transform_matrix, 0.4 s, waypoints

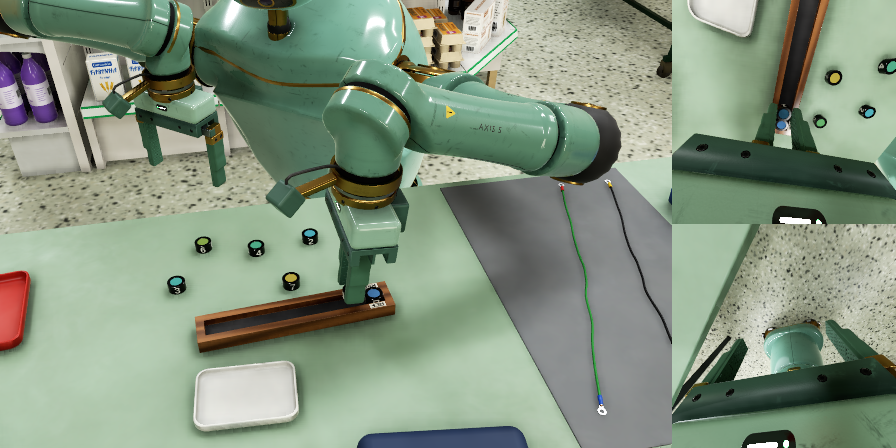R 474 -25 18, 0 0 -100, 0 -100 0, 110. L 606 326 45, 6 -8 -99, -73 -68 2, 20. Camera 1061 577 522, -68 -40 -61, -50 87 -2
right matrix: 1.000 0.000 -0.001 0.474 0.000 -1.000 0.000 -0.025 -0.001 0.000 -1.000 0.018; gripper: 0.110
left matrix: 0.679 -0.732 0.056 0.606 -0.727 -0.681 -0.084 0.326 0.100 0.016 -0.995 0.045; gripper: 0.020

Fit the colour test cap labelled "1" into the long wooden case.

right matrix: 1.000 0.000 -0.001 0.475 0.000 -1.000 0.000 -0.025 -0.001 0.000 -1.000 0.018
left matrix: 0.679 -0.732 0.056 0.603 -0.727 -0.681 -0.084 0.327 0.100 0.016 -0.995 0.038; gripper: 0.016
